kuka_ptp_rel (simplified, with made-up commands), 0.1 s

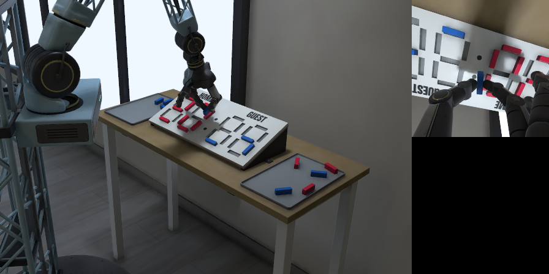R joints -24 28 7 130 11 4 -120, 548 305 135, 25 22 -94, -75 66 -4, 10, tips 0 -18 176, 30 110 168, 0 15 179, -30 111 167. Torso joints 523. Base. Camera 331 -1405 822, 11 90 -43, 99 -12 1

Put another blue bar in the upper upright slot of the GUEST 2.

PTP_REL {A1 3.91, A2 0.56, A3 2.35, A4 -0.03, A5 -0.18, A6 -1.22, A7 -0.17}
GRIP(0.0)
